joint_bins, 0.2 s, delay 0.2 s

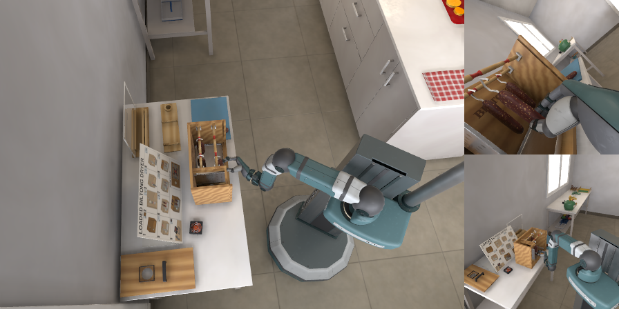R joints 93 89 90 -90 91, 61 -616 851, 56 -83 2, -83 -56 -1, 11, tips 15 32 124, 21 57 126, 5 59 125. Torso joints 736. Base. Camera 600 -300 2426, -36 -18 -92, -46 89 1

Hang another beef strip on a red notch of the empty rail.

126 123 128 135 130 0 128 128 128 128 128 128 128 128 128 128 128 128 128
